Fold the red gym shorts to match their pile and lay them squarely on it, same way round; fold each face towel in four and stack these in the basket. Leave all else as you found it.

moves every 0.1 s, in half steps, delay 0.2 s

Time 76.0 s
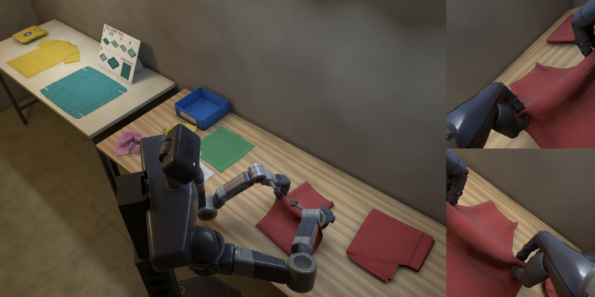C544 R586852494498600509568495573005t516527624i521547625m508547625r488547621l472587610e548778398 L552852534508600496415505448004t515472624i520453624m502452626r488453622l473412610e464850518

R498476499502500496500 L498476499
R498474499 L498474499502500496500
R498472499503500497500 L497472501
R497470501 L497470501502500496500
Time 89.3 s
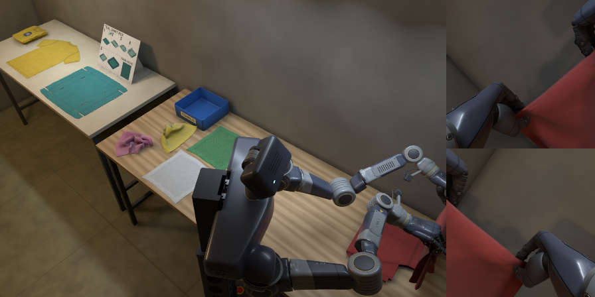C544 R669799432547584473573446459005t513528623i521548625m508548626r487547622l472587610e590760387 L702799473537584461444554562003t518470624i520451625m502452626r488453622l473412610e604808501

hold
hold
hold
hold
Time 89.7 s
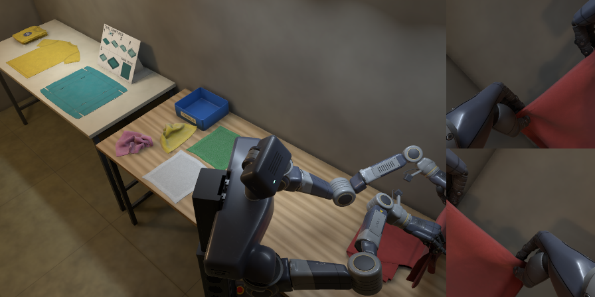C544 R669799432547584473573446459005t513528623i521548625m508548626r487547622l472587610e590760387 L702799473537584461444554562003t518470624i520451625m502452626r488453622l473412610e604808501

hold
hold
hold
hold
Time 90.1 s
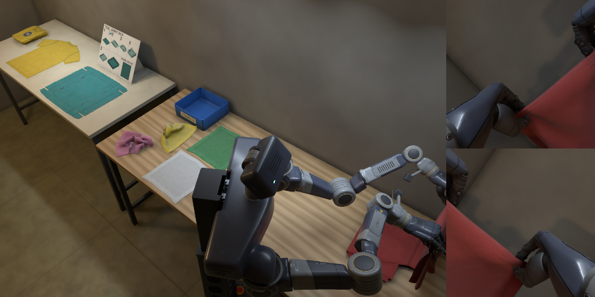C544 R669799432547584473573446459005t513528623i521548625m508548626r487547622l472587610e590760387 L702799473537584461444554562003t518470624i520451625m502452626r488453622l473412610e604808501

hold
hold
hold
hold
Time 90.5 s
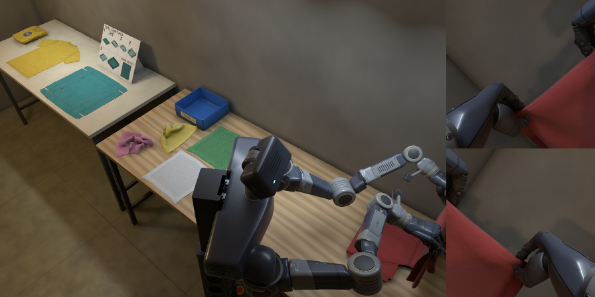C544 R669799432547584473573446459005t513528623i521548625m508548626r487547622l472587610e590760387 L702799473537584461444554562003t518470624i520451625m502452626r488453622l473412610e604808501

hold
hold
hold
hold
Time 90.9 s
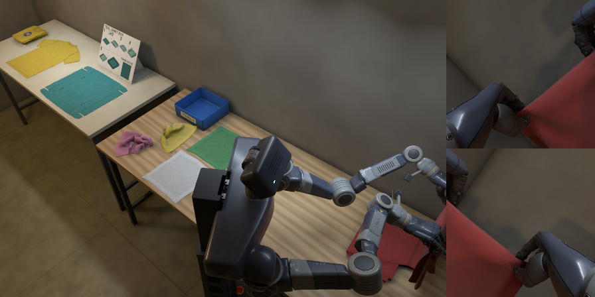C544 R669799432547584473573446459005t513528623i521548625m508548626r487547622l472587610e590760387 L702799473537584461444554562003t518470624i520451625m502452626r488453622l473412610e604808501

hold
hold
hold
hold
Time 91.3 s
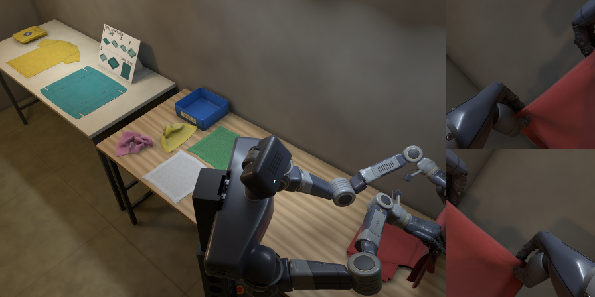C544 R669799432547584473573446459005t513528623i521548625m508548626r487547622l472587610e590760387 L702799473537584461444554562003t518470624i520451625m502452626r488453622l473412610e604808501

hold
hold
hold
hold
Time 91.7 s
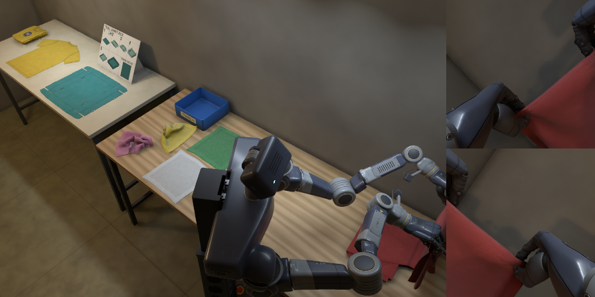C544 R669799432547584473573446459005t513528623i521548625m508548626r487547622l472587610e590760387 L702799473537584461444554562003t518470624i520451625m502452626r488453622l473412610e604808501

hold
hold
hold
hold
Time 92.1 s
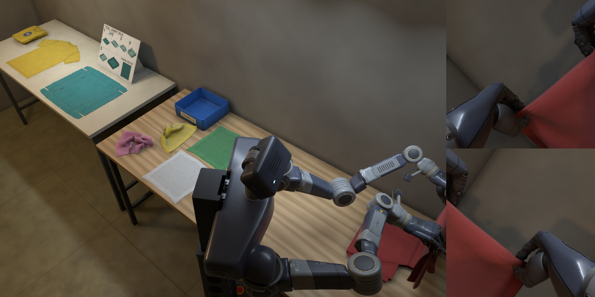C544 R669799432547584473573446459005t513528623i521548625m508548626r487547622l472587610e590760387 L702799473537584461444554562003t518470624i520451625m502452626r488453622l473412610e604808501

hold
hold
hold
hold
hold
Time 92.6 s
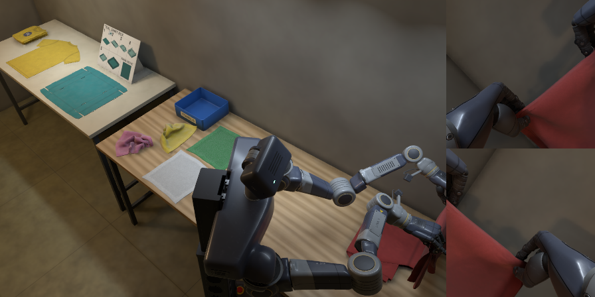C544 R669799432547584473573446459005t513528623i521548625m508548626r487547622l472587610e590760387 L702799473537584461444554562003t518470624i520451625m502452626r488453622l473412610e604808501

Le500498511
Le500498520
Le499498522
R498502499 L497502501
R499508502 L499508502
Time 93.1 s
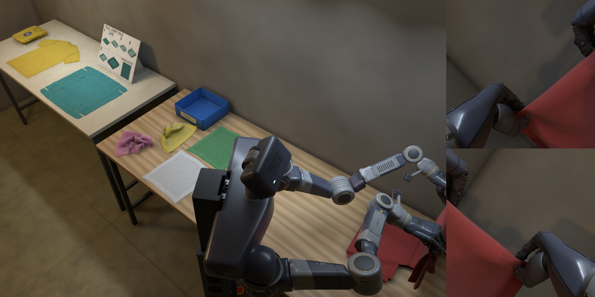C544 R669799432547584473573446459005t513528623i521548625m508548626r487547622l472587610e590760387 L702799473537584461444554562003t518470624i520451625m502452626r488453622l473412610e604808504

R500514504 L501514503
R500516504 L500516504
R500518504 L499514506
R500518504 L499514506
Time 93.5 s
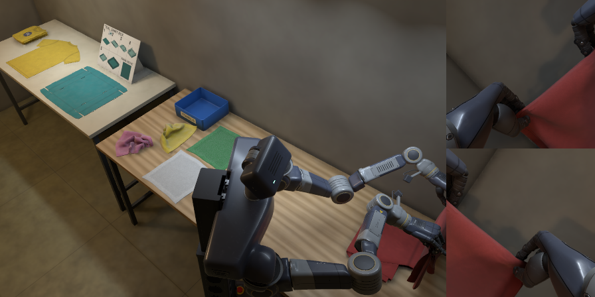C544 R670802433547584473573446459005t513528623i521548625m508548626r487547622l472587610e590762388 L702802474537584461444554562003t518470624i520451625m502452626r488453622l473412610e603809505

R498518504 L498518505
R498518504 L496520505
R497520503500498500500 L496520505
R494520504 L493518506
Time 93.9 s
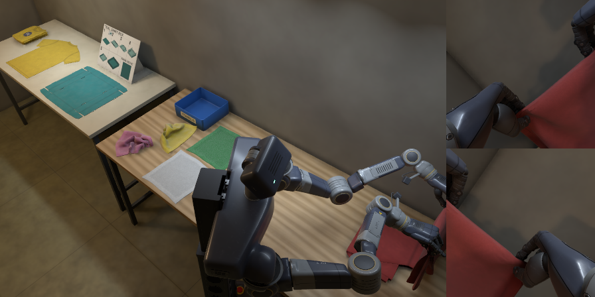C544 R670807435547584473573446459005t513528623i521548625m508548626r487547622l472587610e591765390 L702807476537584461444554562003t518470624i520451625m502452626r488453622l473412610e602811505

R492520503e501506507 L490518507
R489520506 L486520507
R483520510 L483520510
R479522513 L480520511
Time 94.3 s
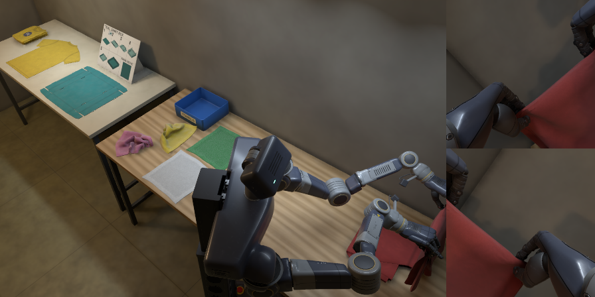C544 R670812436547584473574446460005t513528623i521548625m508548626r487547622l472587610e591767391 L701812477537584461444554562003t518470624i520451625m502452626r488453622l473412610e600814506

R476522514 L479520513
R476522514 L476522514
R476520514 L476520514
R476522514 L476520515
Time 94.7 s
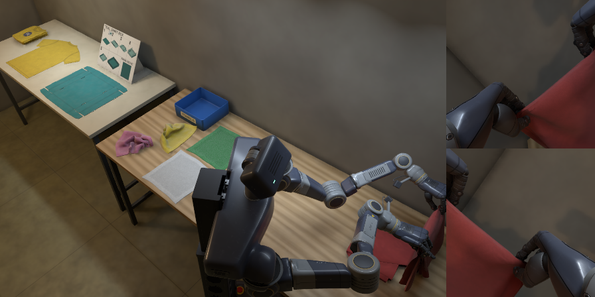C544 R665817439547584473574446460005t513528623i521548625m508548626r487547622l472587610e592770393 L697817480537584461444554562003t518470624i520451625m502452626r488453622l473412610e597820506

R476522515 L476520515
R475520517 L476520515499498497500
R473520516e501512518 L475520517
R473522516499500497500e500510520 L474522519
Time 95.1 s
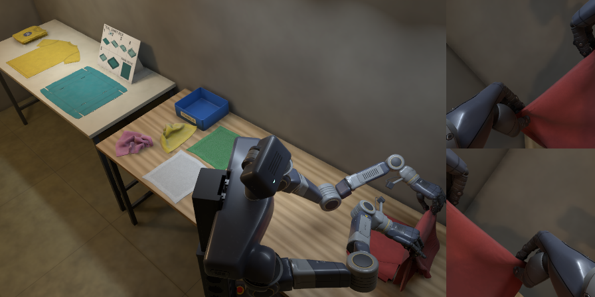C544 R660822443547584473574446460005t513528623i521548625m508548626r487547622l472587610e592773396 L692822484538584461444555562003t518470624i520451625m502452626r488453622l473412610e592825507

R473522516 L472522518
R473522516 L473522516
R473522516 L475520517
R475522517 L475522517498502499500
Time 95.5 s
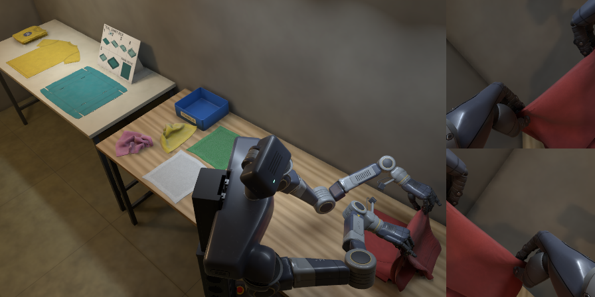C544 R655827447548583472573445460005t513528623i521548625m508548626r487547622l472587610e592776399 L687827488539583461444555562003t518470624i520451625m502452626r488453622l473412610e587830508

R473524516498500499500 L473522516
R473524516 L473522516
R475522517 L475522517
R475522517e497512523 L475522517501500498500
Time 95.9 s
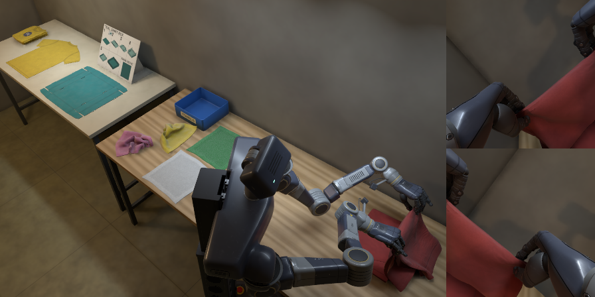C544 R650833451548583472573444461005t513528623i521548625m508548626r487547622l472587610e591780404 L681833493539583460444556561003t518470624i520451625m502452626r488453622l473412610e583834508

R473524516e496512524 L475522517
R473522516 L475522517
R476522515499502497500 L475522517498500499500
R476522515 L475522517
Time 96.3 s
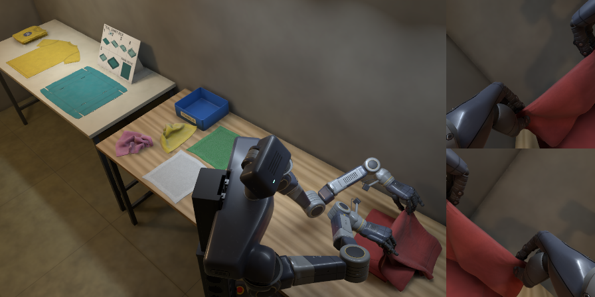C544 R644838456548583472573444461005t513528623i521548625m508548626r487547622l472587610e590783408 L676838497539583460445556562003t518470624i520451625m502452626r488453622l473412610e578837509

R476522515 L476522515
R476520515 L476520515
R476522515 L476520515
R476520515 L478518514
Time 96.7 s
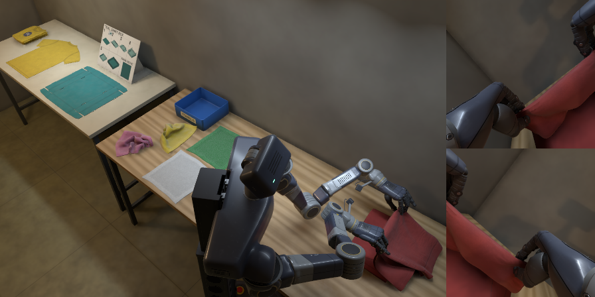C544 R639844459549582471572443461005t512528623i521548625m508548626r487547622l472587610e589787413 L671844501540582459445557561003t518470624i520451625m502452626r488453622l473412610e573840509

R476520514 L478520514
R478518514499498497500 L478518514499500497500
R479518513e492510523 L478518514
R479518513 L481516513
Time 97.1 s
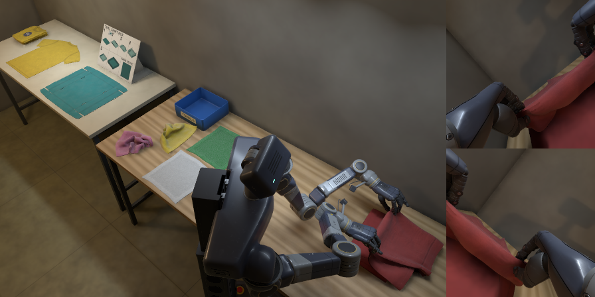C544 R635848463550582471572442461005t512528623i521548625m508548626r487547622l472587610e587791417 L667849504540582459445558561003t518470624i520451625m502452626r488453622l473412610e570842509

R482516512 L481514513
R482516512 L482514512
R482514512 L482514512
R480512511 L482514512
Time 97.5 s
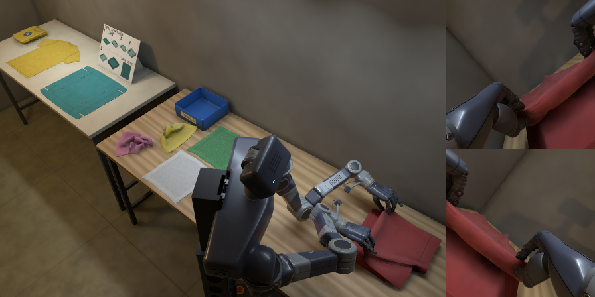C544 R631853466550581471572442462005t512528623i521548625m508548626r487547622l472587610e585793421 L663853507541581459445558561003t518470624i520451625m502452626r488453622l473412610e567844509

R483512510 L483512510
R485512509 L485510509
R485510509 L485510509
R485510509 L485510509
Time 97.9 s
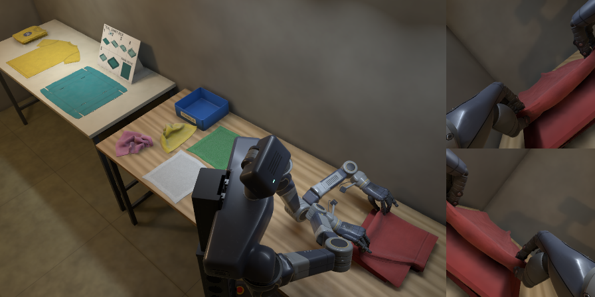C544 R628856468550581471572442462005t512528623i521548625m508548626r487547622l472587610e583796424 L660856510541581459445558561003t518470624i520451625m502452626r488453622l473412610e565845509

R486508507 L487508510
R486508507 L488506508
L492504503
L496500500
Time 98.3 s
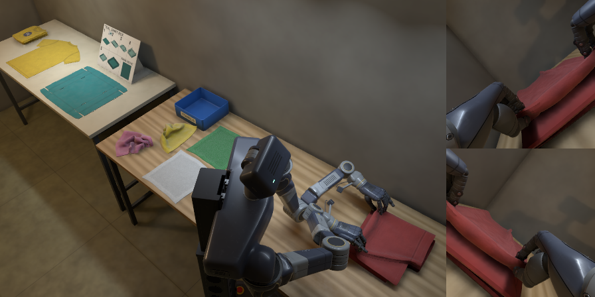C544 R625858470550581471572442462005t512528623i521548625m508548626r487547622l472587610e581798426 L657858512541581459445558561003t518470624i520451625m502452626r488453622l473412610e563845509

R496498498
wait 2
Le495500511
Le489500519
Le488500521
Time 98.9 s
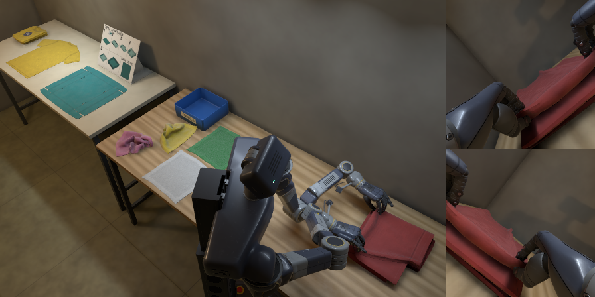C544 R625859471550581471572442462005t513528623i521548625m508548626r487547622l472587610e581798426 L657858512540582459445558561003t518470624i520451625m502452626r488453622l473412610e562845510

Le489500519
Le489500519
R496500500 L496498500
R492500503498502499500 L492500503499500497500
